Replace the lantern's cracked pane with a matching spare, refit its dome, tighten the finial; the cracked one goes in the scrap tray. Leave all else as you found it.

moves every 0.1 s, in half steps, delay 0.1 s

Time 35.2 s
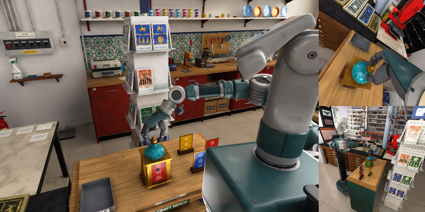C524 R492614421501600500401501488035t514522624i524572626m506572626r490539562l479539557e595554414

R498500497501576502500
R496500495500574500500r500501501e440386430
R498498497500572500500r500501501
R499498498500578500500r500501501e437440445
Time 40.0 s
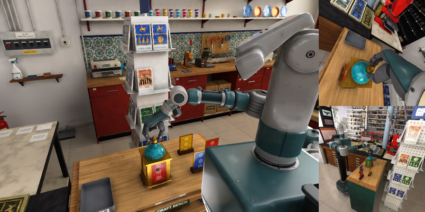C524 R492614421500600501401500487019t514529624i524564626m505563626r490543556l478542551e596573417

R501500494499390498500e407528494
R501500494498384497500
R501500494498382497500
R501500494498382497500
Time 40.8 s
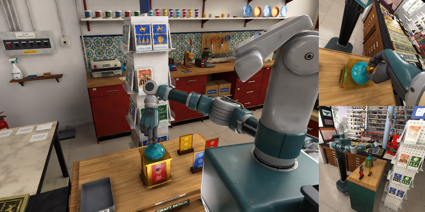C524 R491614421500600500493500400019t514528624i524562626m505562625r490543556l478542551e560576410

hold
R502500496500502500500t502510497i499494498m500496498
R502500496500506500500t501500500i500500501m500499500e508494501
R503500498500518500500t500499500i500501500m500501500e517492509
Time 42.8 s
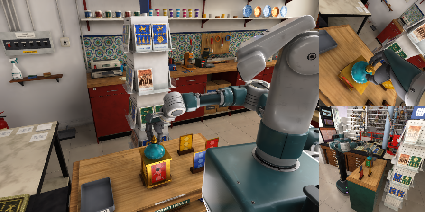C524 R492614421500600500444500583035t515522625i523572626m506571625r490540566l478539559e591562416

R498500497500618500500
R500500497499616498500e396502475
R500500497499616498500e397506469
R502500496500616497500e404494461
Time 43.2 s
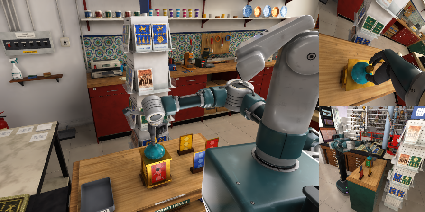C524 R492614421499600500523501597035t515522625i523572626m506571625r490540566l478539559e571560412

R501500494499616498500e410488456
R501498494499616498500e416472449
R502498496499592498500e437472455
R500496497500548500500
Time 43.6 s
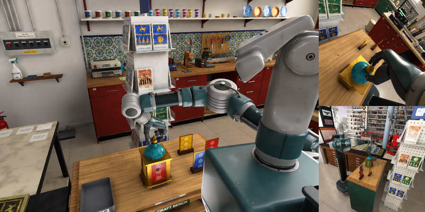C524 R492614421500600500586500550035t515522625i523572626m506571625r490540566l478539559e553558403

hold
hold
hold
hold
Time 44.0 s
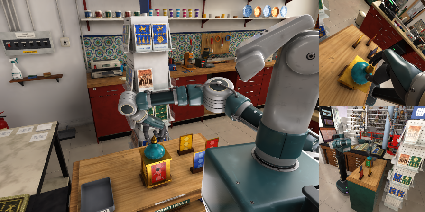C524 R492614421500600500592500540035t515522625i523572626m506571625r490540566l478539559e549556400

Rt500506500i500494500m500495500
R502500499
Ri500494500m500495500
Rt500500499i500494500m500495500
Rt500500499i500494500m500495500
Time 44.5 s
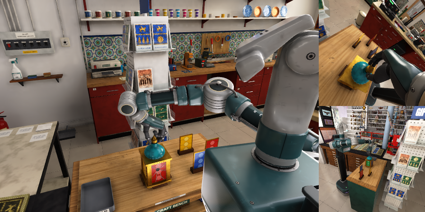C524 R492614421500600500592500540025t515526625i523566626m506567625r490540566l478539559e549556400

Ri500498500m500495500
Rt500499500m500494500
R500500497t501504500i500495499m500498499
Rt501512498i499491498m500496498r500501498l501500498
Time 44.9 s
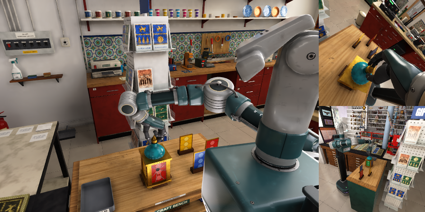C524 R492614421500600500592500540024t515524624i524564626m506562626r490540566l478539559e549556400

Rt502517496i499490497m499494496r500500497
R500500497500492500500t501515496l501501497
R500500497500476500500t501515496i498490497m500493497r500500497e512502509
R500498497500448500500m500494498r500500497l501500498
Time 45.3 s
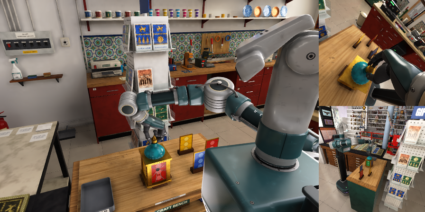C524 R492614421500600500590500543020t515526624i524562626m506561625r490540563l479540557e550556401

R502500499500416500500r500500497l500500498
R500500497500394500500t501516496i498488496m500493497r500500497l500500498e572498537
R500500497500386500500t501514497i498489497m500494498l500500498
R500500497500386500500t501516496i498488496m500493497r500501497l500501498e593524544
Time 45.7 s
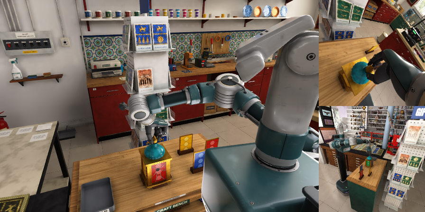C524 R492614421500600500549500587020t515527624i524562626m506561625r490540560l479540554e559554405

R499500496500386500500t502518495i498487496m500492497l500501498
R499500496500386500500t502520494i497486495m500491496
R499500496500386500500r499501499l500501499
R501500494500386500500r499501499l500501499e596528519
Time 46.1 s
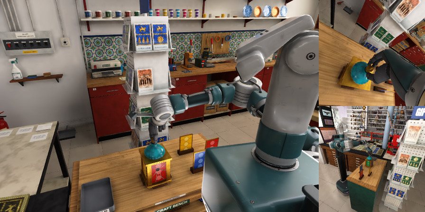C524 R492614421501600500471500596020t515528624i525563626m506561625r491541557l479541552e578557413

R501500494498388501500
R501500494498394501500
R501500494497400500500t501518495i498484495m499489496r500502499
R501500494499406498500
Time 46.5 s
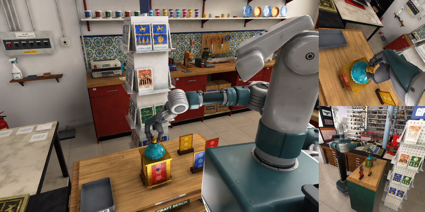C524 R492614421500600501412500548020t515528624i524564626m506562625r490542556l478542551e595564416

R501500494497408500500
R501502494497408500500e485542504
R502502496497406500500
R502502496499398498500
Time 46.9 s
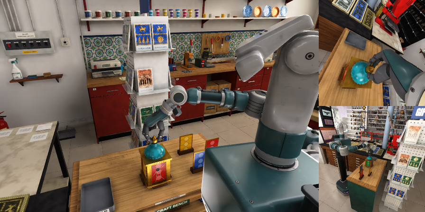C524 R491614421500600501401500485019t513528624i525562626m506562626r490543556l478542551e597572417

R502502496498392497500t504519494e418532496
R502502496498388497500
R503502495498386497500
R503502495498384497500
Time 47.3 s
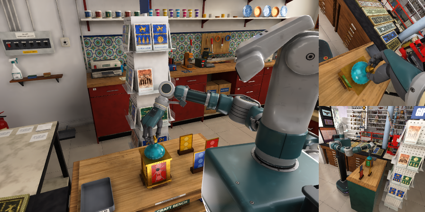C524 R491614421499600501439500421019t514527624i525562626m506561626r490543556l478542551e582578416

R503500498499400498500
R503500498499442498500
Rt504521494m500492496
Rt503516496i497489496m500495498
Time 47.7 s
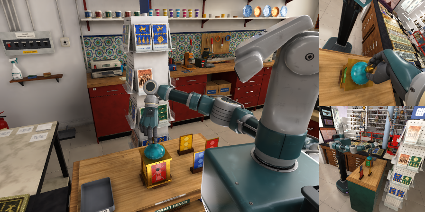C524 R491614421499600500490500400019t515527624i525561626m506560625r490543556l478542551e562577410

Rm500494497
Rt502510498i498493498m500496499
R503500498500504500500t500502500i500498500m500499500
R503500498500510500500t500499500i501500500m500501500e511492504
R503500498500522500500t500499500i500501500e526494510
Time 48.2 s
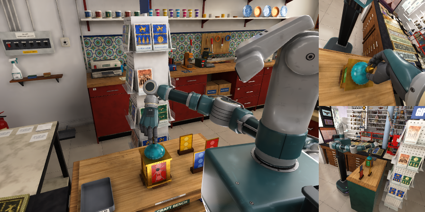C524 R491614421500600500490500401021t514526625i525562626m506561626r490543556l478542551e561577410

R503500500502544499500t501499500i500502500m500502500
R503500500500578500500t501498500i500503500m500502500
R503500500500604500500t501494499i500510499m500509499r500498502l500499502
R503498498498614501500t500496500i499510499m500510499r500499503l501498503e618506524
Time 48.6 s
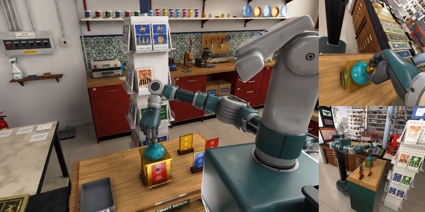C524 R491614421500600501461501408025t514524625i525564627m506564626r490543556l478542551e571577414

R500498497500614503500t500499500i499506499m501509499r500498507l501498506
R499498496500608503500i499501500m501502500r500500505l500500504
R498498494500604503500r500499503l500499503e564454501
R496498495500596503500t500501500r500500502l500500502
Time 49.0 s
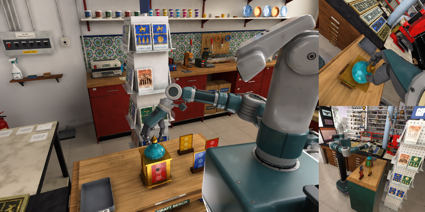C524 R492614421501600500407501463037t515521624i524573625m506574625r490541562l479540556e592575417

R498498497501590502500m500499500r500500502
R498498497500590500500r500500502l500500502e503458495
R498500497498592501500r500500502e484496500
R498500497498596501500e467520503
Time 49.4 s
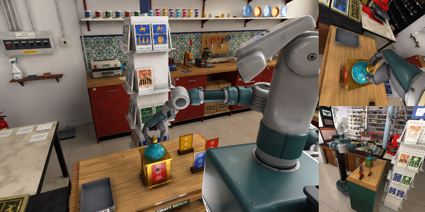C524 R492614421501600500404500527035t515522624i524572626m507572625r490541564l478540558e598564416

R499500498500604500500r500499501l501500501
R499498498500612500500r500499501
R498498497500616500500e408472486
R498500497502616499500e397474479
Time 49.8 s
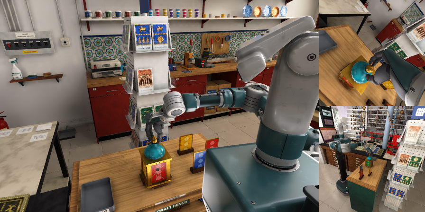C524 R492614421500600499445500584035t515522624i524572626m507572625r490541566l479539560e588564416

R498500497500616497500
R499500496499616498500e398500471
R502500496499616498500e405488463
R502500496500608497500e414490461
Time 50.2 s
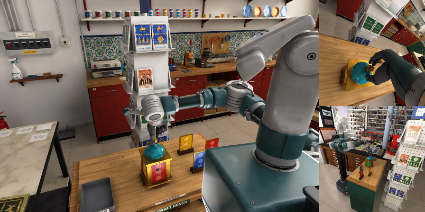C524 R492614421499600500523501597035t515522624i524572626m507572625r490540566l479539560e568561411

R501498494500570497500
R502500496500528500500
hold
hold
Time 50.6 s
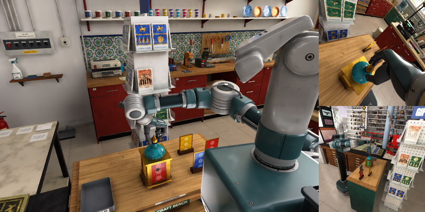C524 R492614421500600500568500573035t515522624i524572626m507572625r490540566l479539560e557560406

Rt500503500i500496500m500498501
Rt500505500i500494500m500496501
Rt500505500i500494500m500495500
Rt500505500i500494500m500494500
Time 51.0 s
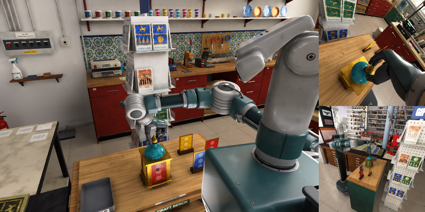C524 R492614421500600500568500573031t515524624i524569626m507570626r490540566l479539560e557560406

Rt500502500i500494500m500494500
Rt500499500i500498500m500495500
Ri499499499m500494499
Rm500494499
